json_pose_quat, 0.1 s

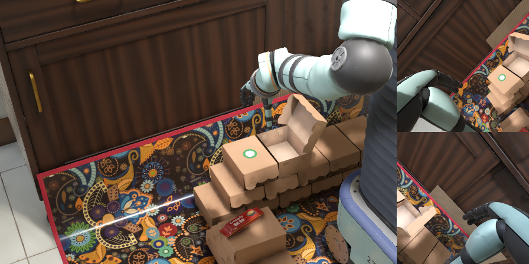R 337 50 517, 0 0 -100, 100 0 0, 81, tips 13 -10 103, 18 89 104, 3 90 105. L 246 382 511, 0 0 -100, -100 0 0, 81, tips 13 10 103, 18 -89 104, 3 -89 105. Camera -778 946 1397, 72 -29 -62, -41 -91 -5
{"right": {"position": [0.337, 0.050, 0.517], "rotation": [0.000, 0.707, 0.707, -0.002], "gripper": 0.081, "thumb": [0.013, -0.010, 0.103], "index": [0.018, 0.089, 0.104], "middle": [0.003, 0.090, 0.105]}, "left": {"position": [0.246, 0.382, 0.511], "rotation": [0.001, 0.707, -0.707, 0.000], "gripper": 0.081, "thumb": [0.013, 0.010, 0.103], "index": [0.018, -0.089, 0.104], "middle": [0.003, -0.089, 0.105]}}

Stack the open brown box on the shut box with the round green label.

{"right": {"position": [0.336, 0.050, 0.492], "rotation": [-0.005, 0.707, 0.707, -0.006]}, "left": {"position": [0.244, 0.381, 0.488], "rotation": [0.005, 0.707, -0.707, -0.005]}}
